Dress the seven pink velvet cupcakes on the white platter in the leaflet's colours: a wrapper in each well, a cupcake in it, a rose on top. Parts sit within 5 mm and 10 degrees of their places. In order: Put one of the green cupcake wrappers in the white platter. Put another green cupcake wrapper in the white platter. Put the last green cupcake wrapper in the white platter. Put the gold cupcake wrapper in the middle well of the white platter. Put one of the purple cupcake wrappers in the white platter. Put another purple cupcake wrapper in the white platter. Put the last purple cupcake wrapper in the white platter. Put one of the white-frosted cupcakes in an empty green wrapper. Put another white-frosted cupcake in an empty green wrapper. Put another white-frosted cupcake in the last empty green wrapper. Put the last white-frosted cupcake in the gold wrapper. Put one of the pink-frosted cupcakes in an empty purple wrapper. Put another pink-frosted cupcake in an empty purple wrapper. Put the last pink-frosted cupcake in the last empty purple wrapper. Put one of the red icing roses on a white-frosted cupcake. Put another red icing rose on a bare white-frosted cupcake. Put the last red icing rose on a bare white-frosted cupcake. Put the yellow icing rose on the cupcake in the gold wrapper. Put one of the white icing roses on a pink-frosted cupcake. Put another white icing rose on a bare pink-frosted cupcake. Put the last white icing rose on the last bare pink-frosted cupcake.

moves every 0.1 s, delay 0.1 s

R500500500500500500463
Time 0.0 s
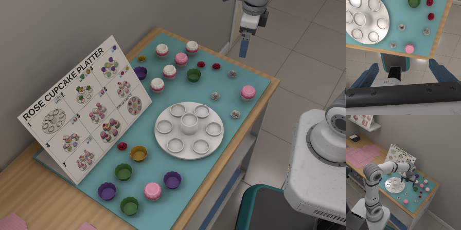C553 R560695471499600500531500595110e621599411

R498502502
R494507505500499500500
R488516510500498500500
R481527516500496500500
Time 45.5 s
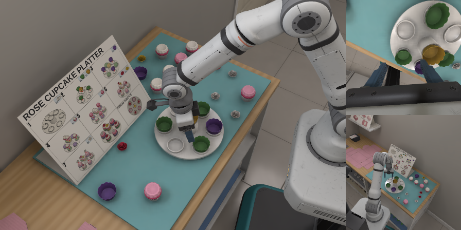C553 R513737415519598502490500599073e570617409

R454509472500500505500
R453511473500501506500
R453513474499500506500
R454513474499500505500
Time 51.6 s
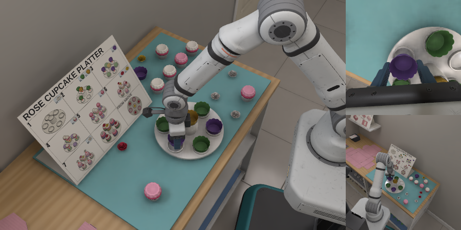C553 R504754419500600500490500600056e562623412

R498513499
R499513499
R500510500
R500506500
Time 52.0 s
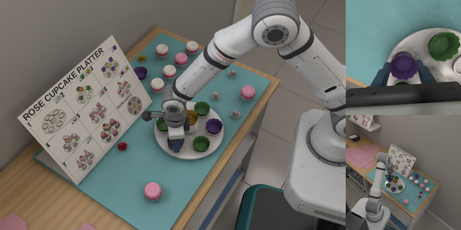C553 R504759418500600500490500600056e559626413

R500504500
R500502500500500500517
hold
hold
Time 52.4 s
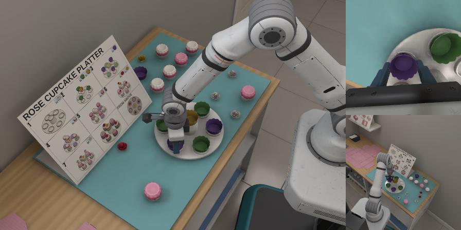C553 R503761418500600500490500600056e557627413

hold
hold
hold
hold
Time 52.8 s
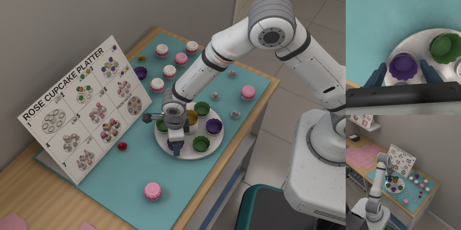C553 R503761419500600500490500600073e557627413

hold
R500492500
R499485501
R496481506
R491480514
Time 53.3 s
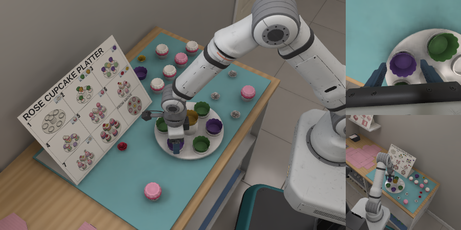C553 R503757419500600500490500600073e559626413

R485480527
R482481539
R482484547500502500500
R484486550500503500500
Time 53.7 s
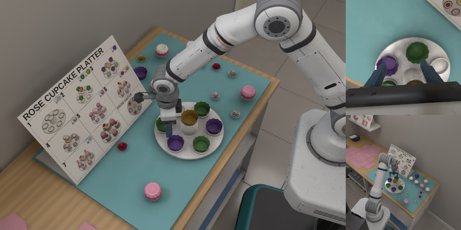C553 R496749432500600500490500600073e561625418

R487488551500503500500
R489489551501504500500
R491491552501504500500
R492493553500504500500
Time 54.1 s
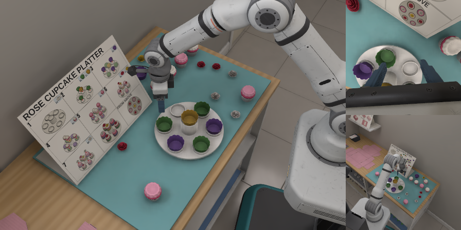C553 R491743454500600500496500600073e560628428

R493496554500505500500
R492498554501505500500
R491500553501505500500
R488503552501505501500
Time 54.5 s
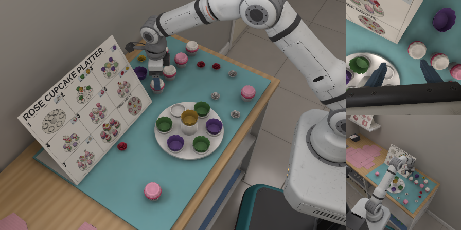C553 R487742477500600500503500600073e558635440

R482508550500504501500
R476513545500504500500
R470517537501503500500
R467519528501503500500
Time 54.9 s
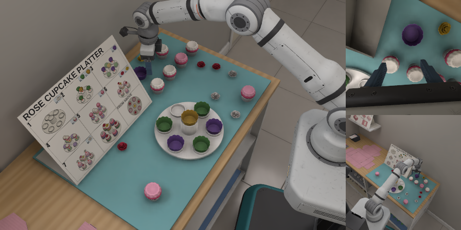C553 R478746498500600499509501600073e553650452

R473516517
R482512508
R492506502
R498502500
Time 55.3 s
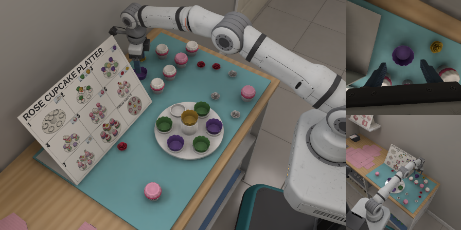C553 R468752505500600500511500599073e545672457

hold
hold
R499507500
R498515500
R498521500
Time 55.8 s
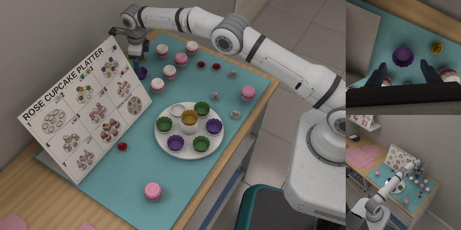C553 R468753505500600500511500599073e545674457

R498521500
R500518500
R500515500
R500510500
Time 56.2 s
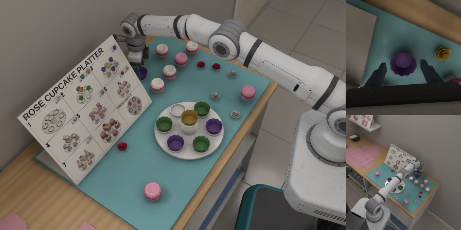C553 R467762505500600500511500599073e544680457

R500505500
hold
hold
R500500500500500500481
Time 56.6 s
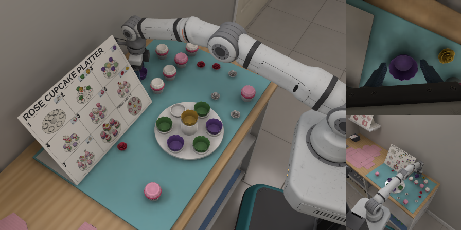C553 R467765505500600500511500599073e543681457

hold
hold
hold
hold
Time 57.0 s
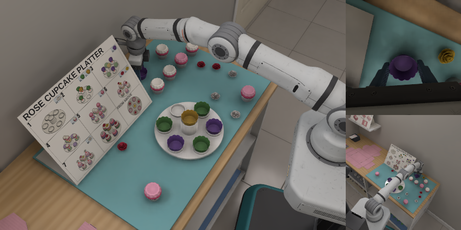C553 R467765505500600500511500599058e543682457

hold
R500499500500500500495
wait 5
R501493500
R502486500
